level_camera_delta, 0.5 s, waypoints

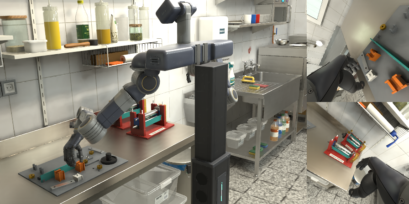R 247 407 1990, 0 100 0, -76 0 65, 70, tips 15 4 124, 24 89 126, 6 89 125, -10 41 65, -22 39 59. L -391 671 1428, 25 95 -18, 67 -3 74, 38, tips 14 -20 125, 21 -73 125, 4 -73 125, -12 -74 122, -28 -76 109. Base. Camera 768, -1 26 97, 100 3 0

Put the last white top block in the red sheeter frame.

R501500499500500500501t500500500r500500499l500500500 L501571501500496499501t500500500i500499500m500500500r500500500l501500500 B500500500
